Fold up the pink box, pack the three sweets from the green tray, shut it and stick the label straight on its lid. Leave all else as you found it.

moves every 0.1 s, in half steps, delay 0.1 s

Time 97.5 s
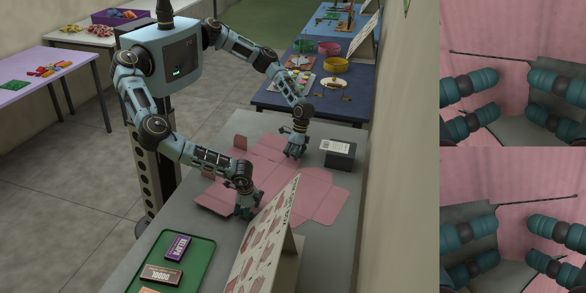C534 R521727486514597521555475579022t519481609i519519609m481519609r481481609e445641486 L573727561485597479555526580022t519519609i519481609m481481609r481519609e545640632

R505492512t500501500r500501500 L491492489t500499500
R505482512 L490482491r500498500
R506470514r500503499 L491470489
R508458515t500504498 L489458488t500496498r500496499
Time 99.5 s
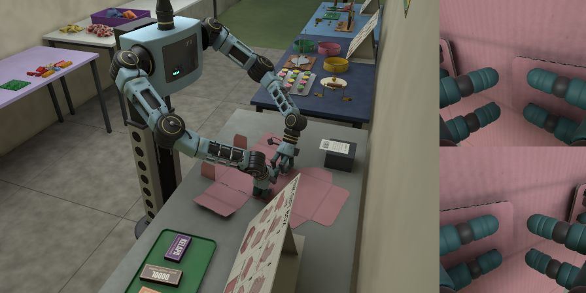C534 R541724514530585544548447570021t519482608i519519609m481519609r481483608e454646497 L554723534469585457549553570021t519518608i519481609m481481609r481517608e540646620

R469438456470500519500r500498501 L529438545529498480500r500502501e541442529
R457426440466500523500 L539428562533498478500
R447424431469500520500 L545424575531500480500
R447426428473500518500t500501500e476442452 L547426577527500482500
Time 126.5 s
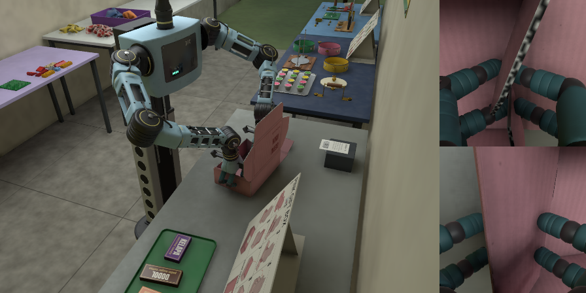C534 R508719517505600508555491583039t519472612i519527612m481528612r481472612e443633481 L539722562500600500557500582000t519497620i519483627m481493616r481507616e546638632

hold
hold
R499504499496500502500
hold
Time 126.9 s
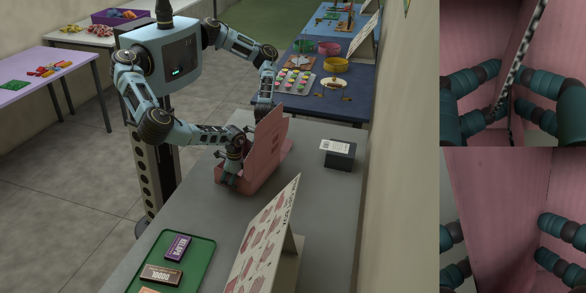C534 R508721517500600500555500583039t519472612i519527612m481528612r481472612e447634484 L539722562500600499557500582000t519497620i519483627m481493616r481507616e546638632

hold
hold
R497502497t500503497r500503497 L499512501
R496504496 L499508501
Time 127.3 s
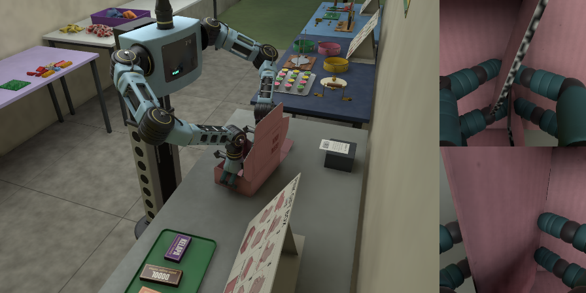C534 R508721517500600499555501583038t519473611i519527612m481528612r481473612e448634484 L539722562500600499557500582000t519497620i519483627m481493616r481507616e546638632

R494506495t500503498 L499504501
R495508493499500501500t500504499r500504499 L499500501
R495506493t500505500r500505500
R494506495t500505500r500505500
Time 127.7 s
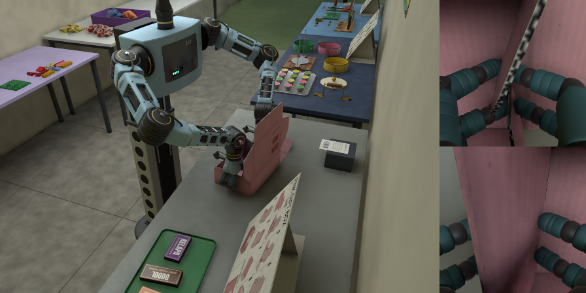C534 R508722516500600499555501583033t519478609i519528612m481528612r481477609e447634484 L539722562500600500557500582000t519497621i519483627m481493616r481508617e547638633

R493506493499500501500t500505500r500505500 L499502501
R493506493t500505500r500505500
R493508493499500501500t500499500r500505500
R493508493r500505500
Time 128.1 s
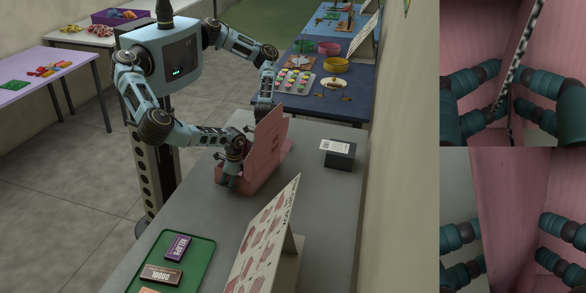C534 R507723515499600498555502583029t519483609i519528612m481528612r481483609e447634484 L539722562500600500557500582000t519497621i519483627m481493616r481507617e547638633

R494508492497500500500t500503498i500495498m500495498r500503497
R492508490t500509495i500487494m500487494r500509493
Rt500512492i500481489m500481489r500513489
R494504495499500501500t500509494i500481490m500481490r500513490
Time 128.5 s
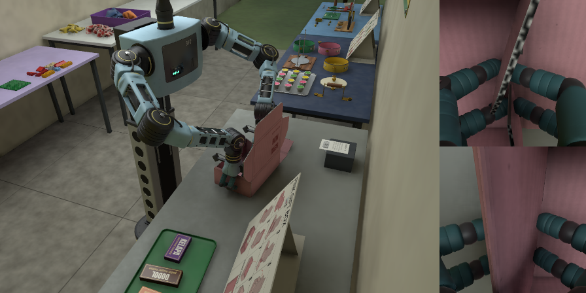C534 R506724514499600497555503583020t519487606i519523610m481523610r481488606e446634484 L539722562500600500557500582000t519497621i519483627m481493617r481507617e547638633

Rt500506496i500484491m500484491r500511493
Rt500504497i500487492m500487492r500508495
Ri500488493m500489493r500507497
hold
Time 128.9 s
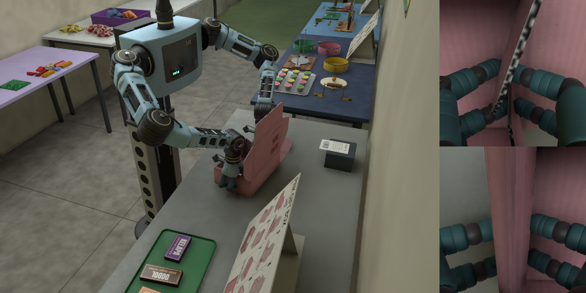C534 R506724513498600497555504583013t519490605i519519610m481519610r481490604e447634484 L539722562500600500557500582000t519497621i519483627m481493617r481507617e547638633

Rm500489493
hold
Ri500489492
Rt500503498
hold
hold
R497498503
Rr500507497
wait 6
Ri500488491
Rm500489492r500506497
hold
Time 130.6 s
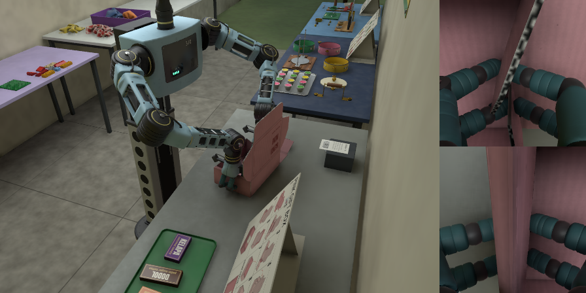C534 R506724513498600497555504583013t519490605i519519610m481519609r481490605e446634484 L539722562500600500557500582000t519497621i519483627m481493617r481507617e547638633

hold
hold
Rr500506498
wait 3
R499506501t500501500i500492494m500493495r500503500
R497518500t500500501i500494495m500495496r500501501
R497526500499500501500t500499501i500496496m500497497r500500502
R497528500t500499501i500498497m500499498r500499502
R497524500t500499501i500500499m500501501
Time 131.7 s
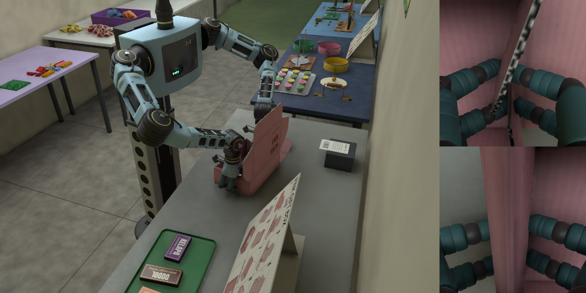C534 R506726514498600497555504583013t519488606i519517607m481517607r481488607e447635484 L539722562500600500557500582000t519497621i519483627m481493617r481507617e547638632

R496522499i500502503m500502502r500502498
R496524499t500505499i500499500m500499499r500507497
Rt500505499i500500499m500499498
R496526499r500506498
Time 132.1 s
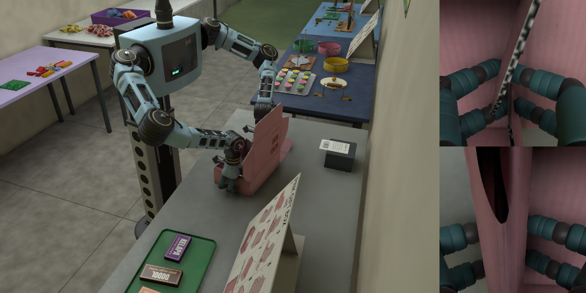C534 R506726513498600496556505583013t519489607i519518607m481518608r481489607e447636485 L539722562500600500557500582000t518497621i519483627m481493617r481507617e546638632

hold
Rt500503499r500505498
R497526500m500500499
Ri500499500
hold
Rr500504498
Rm500499500
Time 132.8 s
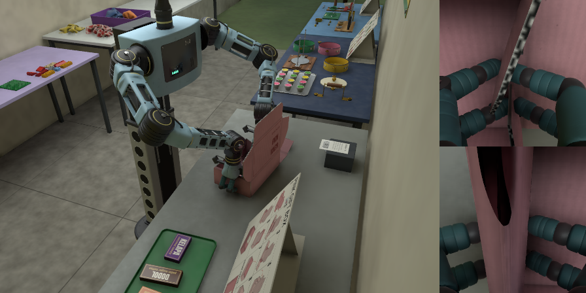C534 R506726513497600495555506583013t519490607i519519607m481519607r481489607e448636485 L539722562500600500557500582000t518497621i519483627m481493617r481507617e546638632

R497524500t500504498i500498498m500498499r500506497
R497514500t500507496i500492496m500492496r500510494
R497502500t500509494i500489493m500489493r500514490
R499500501
Rt500510494i500492494m500492495r500514490
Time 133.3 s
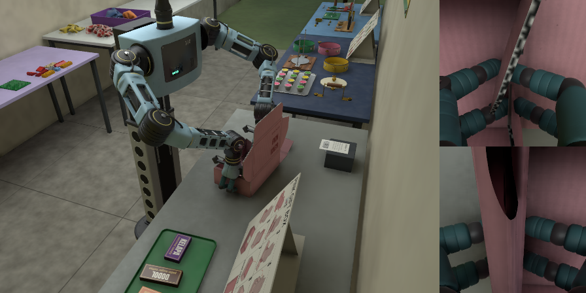C534 R506726513497600495555506583006t519492607i519514605m481514605r481492607e447636485 L539722562500600500557500582000t518497621i519483627m481493617r481507617e547638632

R500500503i500493495
hold
hold
hold
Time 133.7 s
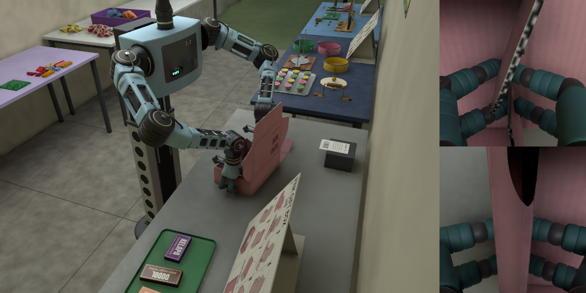C534 R506726513497600495555506583004t519494607i519514605m481513605r481494607e447636484 L539722562500600500557500582000t519497621i519483627m481493617r481507617e547638633

R499496501499500501500t500506495i500495496m500495496r500509492
R497494500495500503500t500504497i500497498m500497498r500508494
Ri500497498m500498498r500507495
R499494501496500502500t500503497i500498498m500498498r500506495
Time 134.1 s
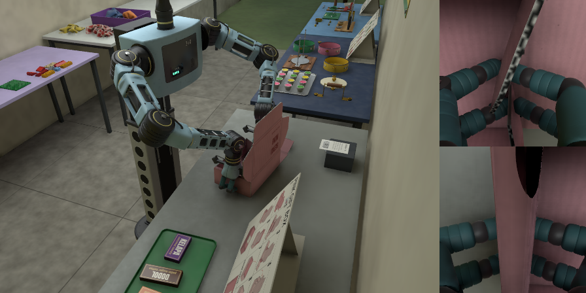C534 R505726513496600493555508583004t519494607i519515606m481514606r481494607e448635485 L539722562500600500557500582000t519497621i519483627m481493617r481507617e547637633

R499496501t500503498r500505496
Rt500502498i500498498m500498498
Ri500498499m500498499r500504497
Rt500502498
R499504501i500499499m500499499r500503497
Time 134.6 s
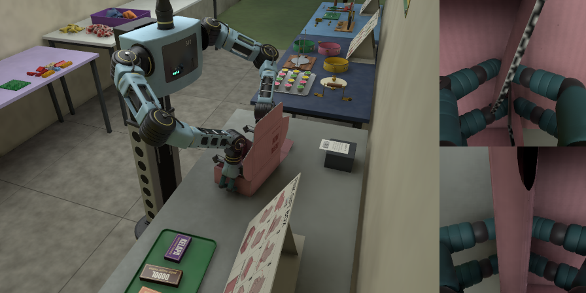C534 R505725513495600492555509583006t519494607i519516606m481515606r481494608e448635485 L539722562500600500557500582000t519497621i519483627m481493617r481507617e547637633

R499514501t500501499
R497520500
R497522500
R497524500i500499500m500500501r500502498
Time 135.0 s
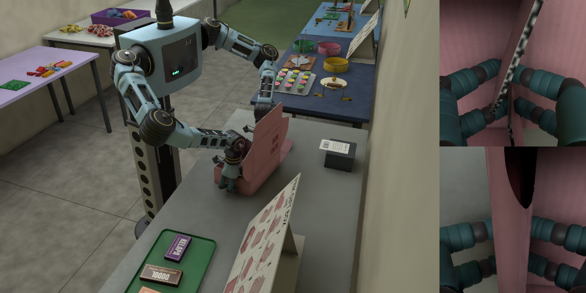C534 R505726512496600493555509583006t519494607i519516605m481515605r481494607e448636485 L539722562500600500557500582000t519497621i519483627m481493617r481507617e547637633

R497526500i500501501m500501501
hold
R497526500
hold
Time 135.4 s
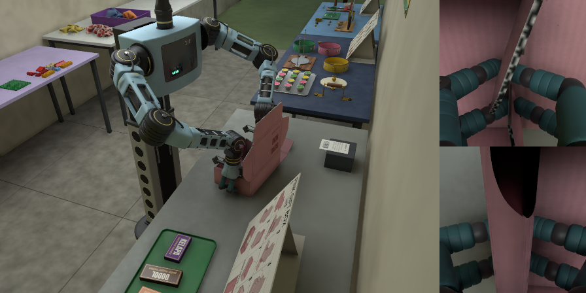C534 R505727512496600493555508583007t519494607i519517606m481516606r481493606e448636485 L539722562500600500557500582000t519497621i519483627m481493617r481508617e547638632

R497528500
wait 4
R496528499
R496530499i500501501m500501501r500501500
Rt500500501
hold
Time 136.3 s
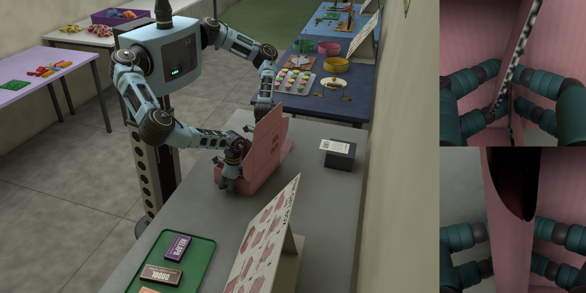C534 R506727513496600493555508583008t519493607i519517607m481517607r481493606e448636485 L539722563500600500557500582000t519497621i519483627m481493617r481508617e547638632

hold
Rm500501500
R496530499t500502500i500499500m500499500r500503500
hold
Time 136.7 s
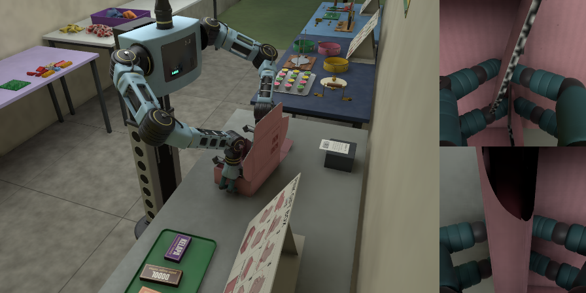C534 R506727513496600493555508583008t519493608i519517607m481517607r481493607e448636485 L539722563500600500557500582000t519497621i519483627m481493617r481508617e547638632

R496524499
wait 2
L503500503t500493495i500511496m500505497r500495497
L503492505t500498498i500504499m500502499r500498499
L505464507t500501500i500500503m500499500r500501500
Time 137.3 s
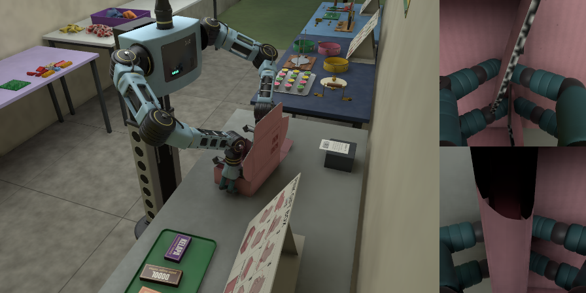C534 R506727512496600493555508583007t519494608i519517607m481517607r481494607e448636485 L539722563500600500557500582000t518498621i519482627m481493617r481508618e547637633

L503432508500498500500t500504500i500498503m500497499r500503499e515464522
L508410515496496504500t500506500i500496503m500495499r500505499
L517404529490496508500t500525495i500471504m500481494r500519493
L532426551481496515500t500529497i500466504m500480497r500520496
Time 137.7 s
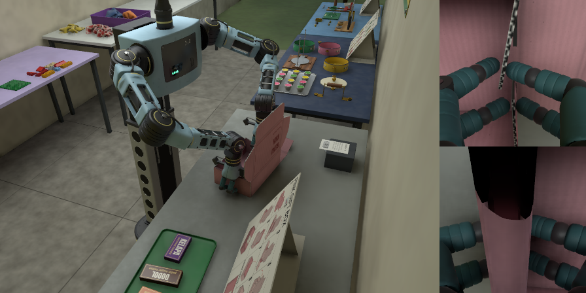C534 R506727512496600493555508583007t519494608i519517607m481517607r481494607e448636485 L540710565499600498556502583018t518508620i519474632m481485615r481515616e549632638

L546454571471498520500t500517495i500469500m500486497r500514497
L560478589465500525500t500507494i500484497r500505498
L566494597462500525500i500495497m500499499
L569516602466500523500i500502498r500499499
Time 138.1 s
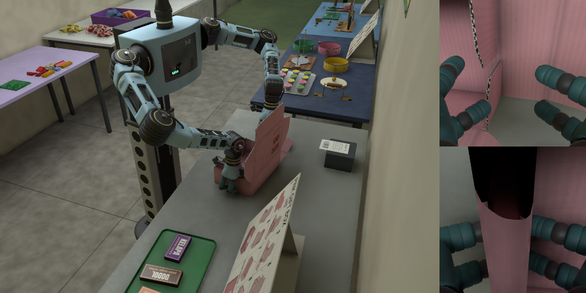C534 R506727512496600492555509583007t519494608i519517607m481517607r481494607e448636485 L548704577487597481554523581065t519527613i519445632m481472613r481528612e547626659

L571536604470498519500t500501499i500506499m500501499
L568558598477498514500i500508499
L561574587484500509500i500509498
L543592560489500506500i500509493
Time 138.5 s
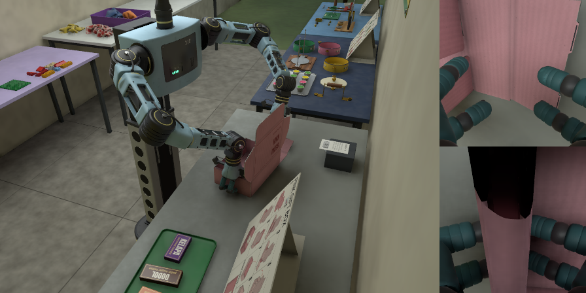C534 R506727512496600492555508583007t519494608i519517607m481517607r481494607e448636485 L558711593478592467551539577058t519528612i519454631m481473612r481528612e541625671

L523598534i500510489
L508576512i500508489e504530477
L500544503i500511487e505514486
Li500510490
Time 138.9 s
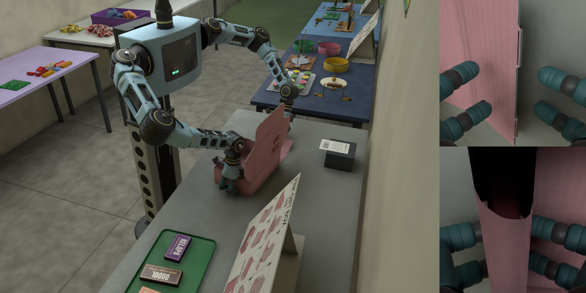C534 R506727512496600492555508583007t519494608i519517607m481517607r481494607e448636485 L561724597476590465550543575046t519528612i519466618m481473612r481528612e541629668

hold
L501502499i500503497
hold
hold
L487502475
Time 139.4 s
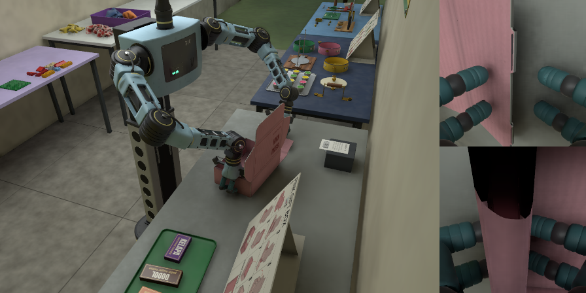C534 R506727512496600492555508583007t519494608i519517607m481517607r481494607e448636485 L561724597477591465550542576039t519528612i519473612m481473612r481528612e541629668

L475496453
L467474441
L467444441
L469420448
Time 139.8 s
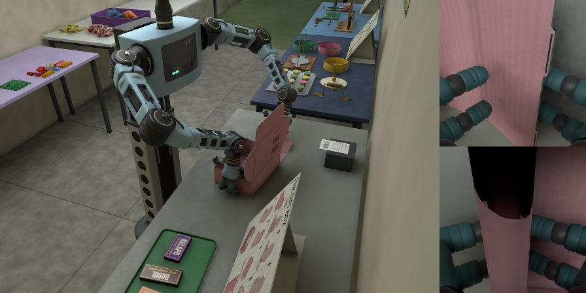C534 R506727512496600493555508583007t519494608i519517607m481517607r481494607e448636485 L557721590477591465550542576039t519528612i519473612m481473612r481528612e542629666

L470408452
L466406448
L464410441
L458416433t500499499
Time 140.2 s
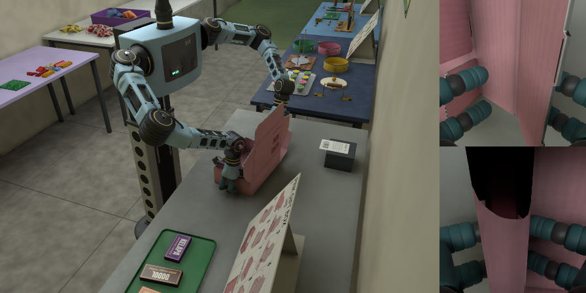C534 R506727512496600493555508583007t519494608i519517607m481517607r481494607e448636485 L552707582477591465550542576039t519528612i519473612m481473612r481528612e543625667

L453426426e520486469
L449438419
L446450414
L441466410r500499499
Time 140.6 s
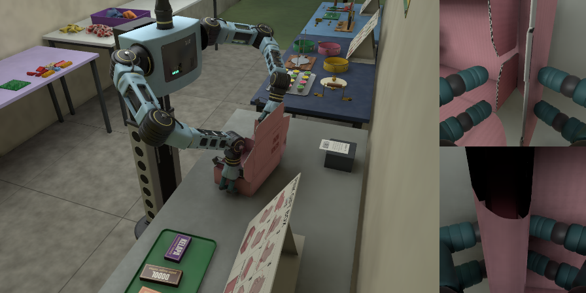C534 R506727512496600493555508583007t519494608i519517607m481517607r481494607e448636485 L544696570477591465550542576038t519527612i519473612m481473612r481528612e546624661

L440478406
L438496404
L440514406
L447542418
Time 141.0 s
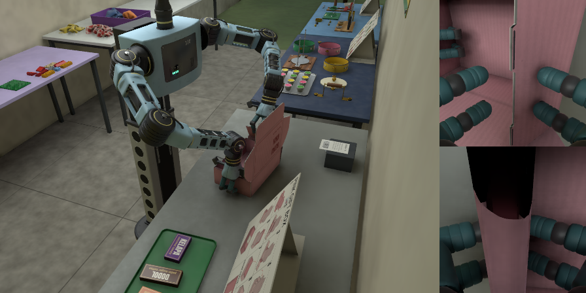C534 R506727512496600493555508583007t519494608i519517607m481517607r481494607e448636485 L534694556477591466550542576038t519527611i519473612m481473612r481527611e549627649

L458566433
L471584455r500501501e493540445
L484584475497500500500t500501501r500501501e490534467
L503532505493500502500
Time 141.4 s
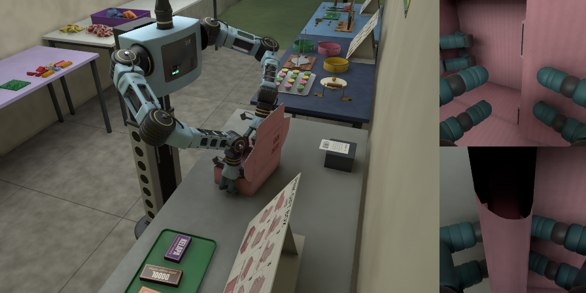C534 R506727512496600492555509583007t519494608i519517607m481517607r481494607e448636485 L529705547476591465550542576038t519527611i519473612m481473612r481527611e548634639

L522468533489500506500
L543428563481500512500
L559422587475500516500
L571440604477500514500
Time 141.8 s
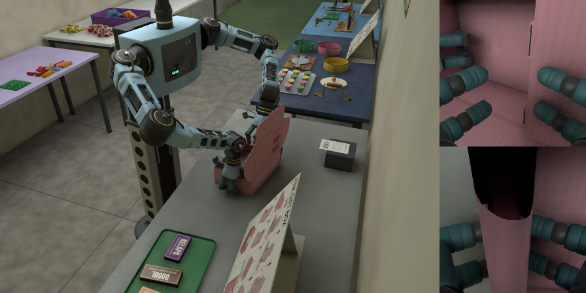C534 R506727512496600492555509583007t519494608i519517607m481517607r481494607e448636486 L533698554472586458548550572038t519527612i519473612m481473612r481527612e548630651

L577460615
L579478619492500506500
L580486620
L582496622
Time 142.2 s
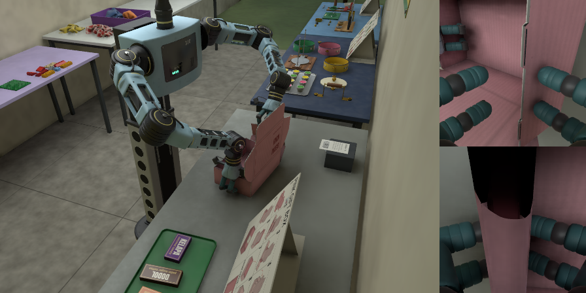C534 R506727512496600492555509583007t519494608i519517607m481517607r481494607e448636485 L545693572469582452545557568039t519528612i519473612m481473612r481528612e543624668

L580508620
L572534608
L557560586
L526580537e502516491
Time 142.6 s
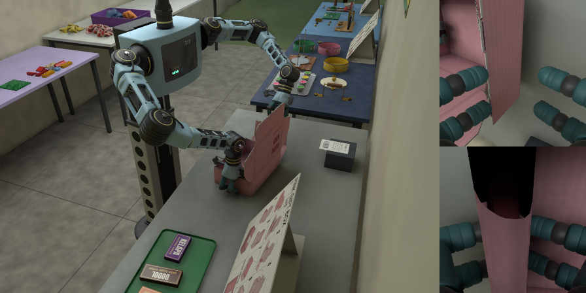C534 R506727512496600492555509583007t519494608i519517607m481517607r481494607e448636485 L557696590468582452545558568039t519528612i519473612m481473612r481528612e539621676

L492584488
L463562440
L444530412
L435506399
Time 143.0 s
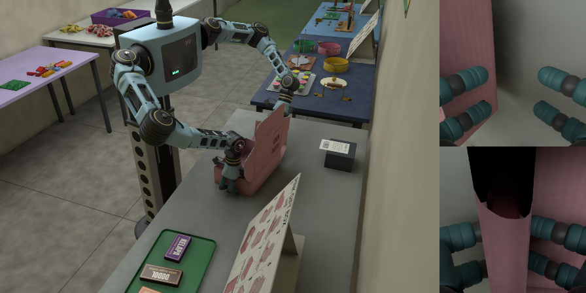C534 R506727512496600492555509583007t519494608i519517607m481517607r481494607e448636485 L554707585468582452545558568039t519528612i519473612m481473612r481528612e541626671

L432496396501500499500
L434500397504500496500
L437506403510500492500e527518431
L447520418520500486500
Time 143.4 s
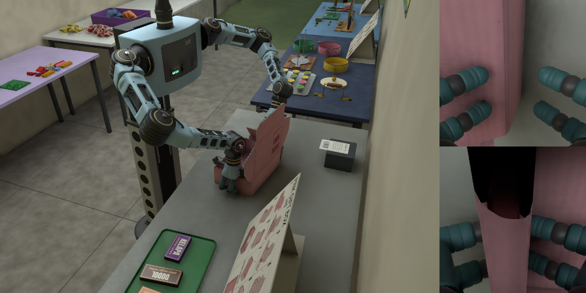C534 R506727512496600492555509583007t519494608i519517607m481517607r481494607e448636485 L543707570469583454546555569039t519528612i519473612m481473611r481528612e544630662

L460530437531500480500
L477540460540500474500m500499501
L489544477542500471500i500499501
L497544489544500469500
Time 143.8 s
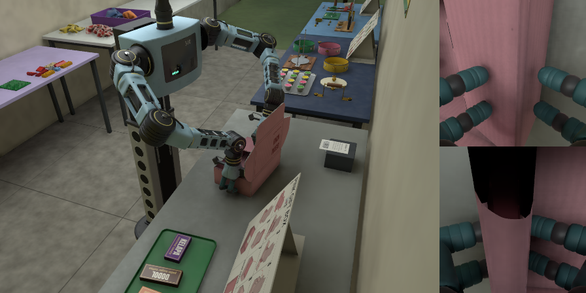C534 R506727512496600492555509583007t519494608i519517607m481517607r481494607e448637485 L538713562479593470552536577039t519528612i519473612m481473611r481528612e548632649

L500544494544500469500
L500544497545498471500
L500542497541500472500
L500530497530500479500
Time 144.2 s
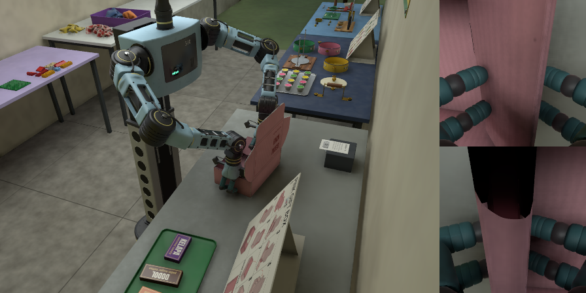C534 R506727512496600492555509583007t519494608i519517607m481517607r481494607e448637485 L538719562495600492555509583039t519528612i519472612m481472612r481528612e548634635

L501518499
hold
hold
hold
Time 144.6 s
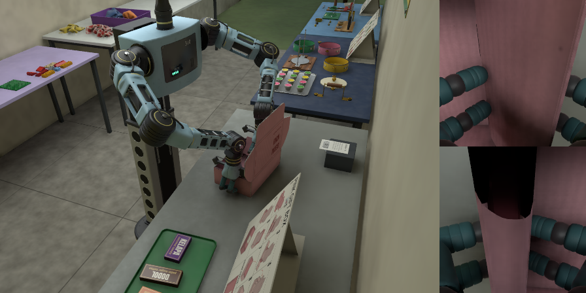C534 R506727512496600492555509583007t519494608i519517607m481517607r481494607e448637485 L539721562500600499556500583039t519528612i519472612m481472612r481528612e548635631

L501504501503500500500t500497497r500497497
L503506503
L503506505t500497498
L503506505i500504498m500504498r500497499
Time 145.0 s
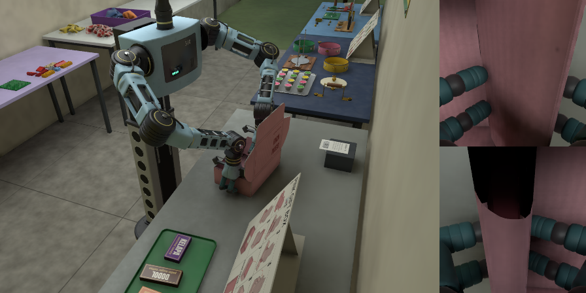C534 R506727512496600492555509583007t519494608i519517607m481517607r481494607e448637485 L539722563501600500556499583037t519525610i519472612m481472612r481525610e548635631

L503506505501500499500t500494497i500512495m500512495r500490496
L506508505t500496499i500509497m500509497r500494498
L506506505503500500500t500497498i500505496m500505496r500496497
L506506505503500500500t500496499i500504496m500504496r500495498
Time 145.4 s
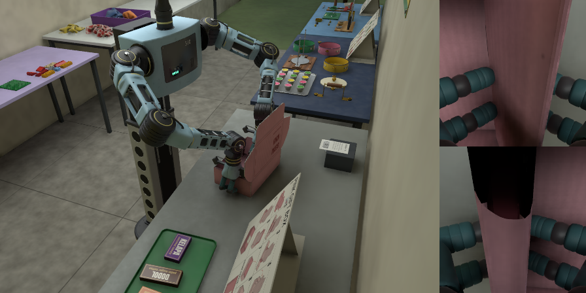C534 R506727512496600492555509583007t519494608i519517607m481517607r481494607e448637485 L539723563501600501556499583026t519521608i519479610m481479610r481520608e548635631

L506506505i500505496m500505496r500494498
L506506508501500499500t500496499i500506496m500506496
L506506508501500499500i500507496m500507496r500496498
L506506508r500496498
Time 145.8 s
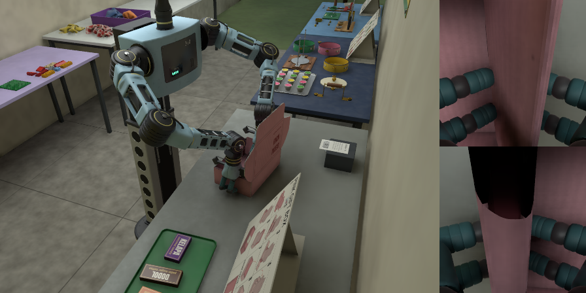C534 R506727512496600492555509583007t519494608i519517607m481517607r481494607e448637485 L540724564502600502556497583022t519517607i519479608m481479608r481516606e548636631

L506504505501500499500i500508496m500508496
Lt500498499i500508495m500508495r500497499
L504502504i500508495m500508495r500496498
Lt500498498i500508495m500508495r500496498
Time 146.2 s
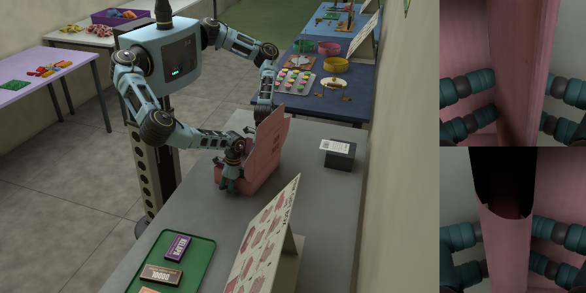C534 R506727512496600492555509583007t519494608i519517607m481517607r481494607e448637486 L540724565502600503555496583019t519516607i519480608m481480608r481515605e547636631

Lt500498498i500509495m500509495r500495498
hold
Lt500497497i500509494m500509494
Li500509494m500509494r500495498
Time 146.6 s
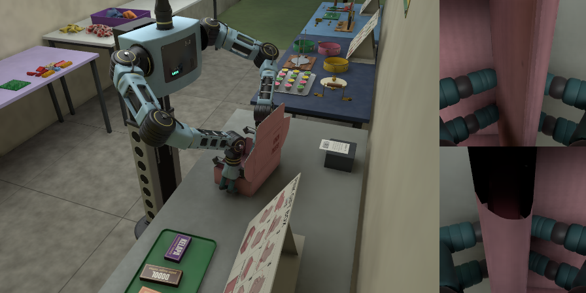C534 R506727512496600492555509583007t519494608i519517607m481517607r481494607e448637485 L540724565503600503555496583017t519515606i519482607m481482607r481513604e547636631

Lt500497497
Li500510493m500510493r500494497
Lt500497497
Li500510492m500510492r500494497
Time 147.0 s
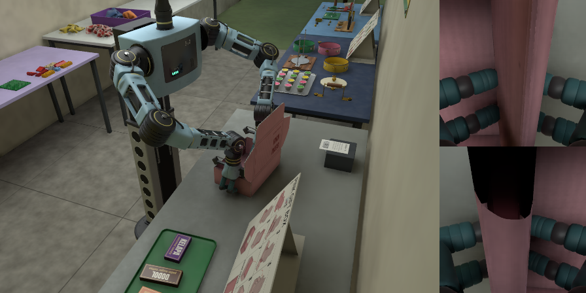C534 R506727512496600492555509583007t519494608i519517607m481517607r481494607e448637485 L540724565503600503555496583015t519514606i519483607m481483607r481513603e547636631

Lt500497496i500510492m500511492
Lt500497496i500510492
Lr500494498
hold
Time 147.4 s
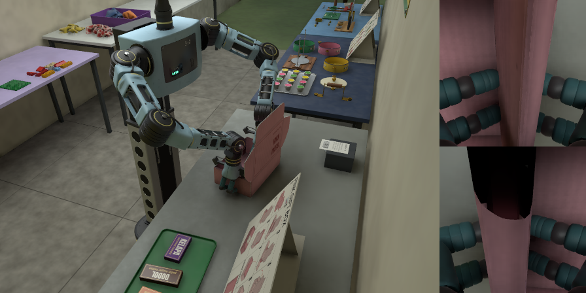C534 R506727512496600493555508583007t519494608i519517607m481517607r481494607e448637485 L540724565503600503555496583013t519513606i519484606m481484607r481512603e547636631

Li500509493
Lt500497496
hold
hold
hold
Lr500495499
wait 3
L501504499493500505500t500498497i500507495m500507494r500497500
L500506497489500509500t500499498i500505497m500505496r500499502
